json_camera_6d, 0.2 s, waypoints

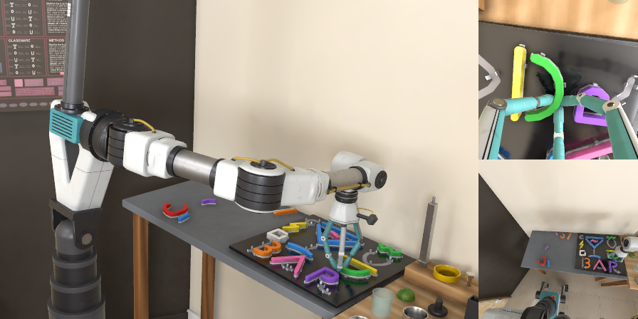R 275 296 1653, -3 94 33, -94 9 -34, 7, tips 0 -14 199, 7 4 198, -6 4 198. Base. Camera 833, 5 -94 -32
{"arm": {"position": [0.275, 0.296, 1.653], "rotation": [0.353, 0.323, -0.878, -0.935, 0.089, -0.343], "gripper": 0.007, "thumb": [0.000, -0.014, 0.199], "index": [0.007, 0.004, 0.198], "middle": [-0.006, 0.004, 0.198]}, "base": [0.000, 0.000, 0.000]}

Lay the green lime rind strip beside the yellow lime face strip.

{"arm": {"position": [0.275, 0.298, 1.653], "rotation": [0.353, 0.324, -0.878, -0.935, 0.089, -0.343], "gripper": 0.007, "thumb": [0.000, 0.008, 0.191], "index": [0.000, -0.011, 0.193], "middle": [-0.001, -0.011, 0.193]}, "base": [0.000, 0.000, 0.000]}
